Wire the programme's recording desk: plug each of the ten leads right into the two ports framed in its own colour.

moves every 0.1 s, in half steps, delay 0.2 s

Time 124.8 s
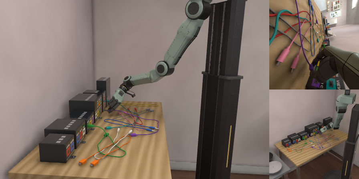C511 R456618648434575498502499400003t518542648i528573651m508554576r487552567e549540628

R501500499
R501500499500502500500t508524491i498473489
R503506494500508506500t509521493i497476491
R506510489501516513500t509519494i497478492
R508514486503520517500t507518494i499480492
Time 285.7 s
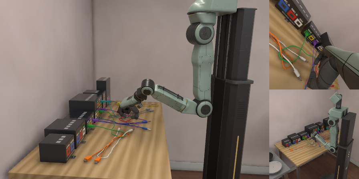C511 R492610576510593536409494541016t522531628i523580631m508553590r487549580e594587565

R507532490497510500500
R503526497497504500500
R500514500
R500504500
hold
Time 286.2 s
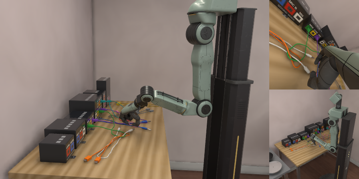C511 R494618573514594531415495553016t522532629i523581631m508553590r487548580e594587566

hold
R499510499t500503500i500497500
R497522497500498500500t500503499i500497499m500500499r500500499
R497530497501496499500t501510496i502490496m500500497r500501497
R497532497t500501500i500498500m500499500r500501500
R499530499500498500500t501504499i501495499m500500499r500500499
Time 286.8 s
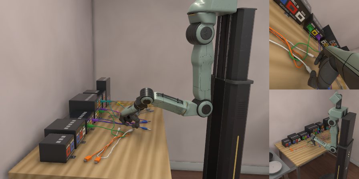C511 R494621572514594532415495552012t522535628i523579630m508553589r487548579e594587566

R500526500t499496502i499504502m500500502r500500502
R500518500
R500514500r500500501
hold
hold
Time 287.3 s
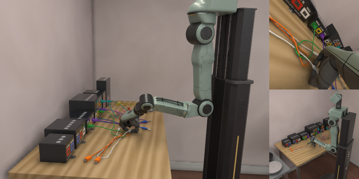C511 R493628572514594532414495551010t522536628i523577630m508552590r487549580e595587566

Rt501501501i500499501
Rt501504501i501496501
hold
Ri500495500
Rt500502500i500495500
Ri500495500
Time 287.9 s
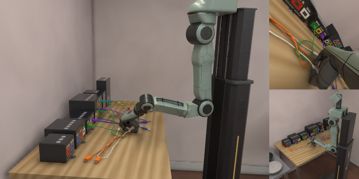C511 R493628572513594532414495551006t522539629i524575631m508552590r487549580e595587566

Ri501495500
Rt500502500i500495500
Rt500499500i500500501
Rt500502499i500498499m500500498r500500499
Rt501506497i501495497m500499496r500500496
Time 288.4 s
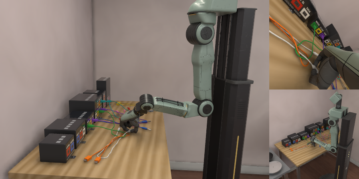C511 R493628572513594532414495551002t522540629i524569630m508552590r487549580e595587566

Rt501508496i501493496
Rt501507497i501494497m500500496r500500496
R501500499t501508497i501493497m500500496r500500497
R501498499m500500496r500500497
R500494500t501506498i501494498m500500496r500500497
R500490500t501503499i501496499m500500496r500501497
